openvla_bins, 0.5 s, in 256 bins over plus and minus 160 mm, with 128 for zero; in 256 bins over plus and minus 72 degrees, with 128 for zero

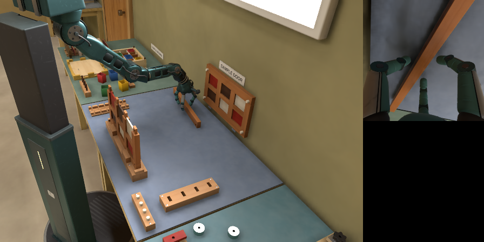R 15 -97 1731, -4 82 57, -94 16 -30, 65, tips 0 -40 152, 35 20 152, -35 20 153. Base. Camera 939, 4 -82 -57

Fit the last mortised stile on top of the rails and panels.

128 128 128 128 128 128 79 128 134 128 123 126 128 133 125 128 128 128 128
